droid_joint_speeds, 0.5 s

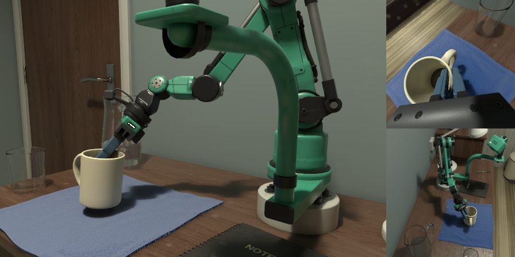R joints -21 15 142 24 56 142, 327 190 104, 40 52 -75, 78 -62 -1, 8. Camera -166 543 248, 60 -79 -15, -80 -60 1

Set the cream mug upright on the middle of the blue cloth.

[-0.03, 0.11, 0.04, -0.13, 0.11, 0.08, 1.00]
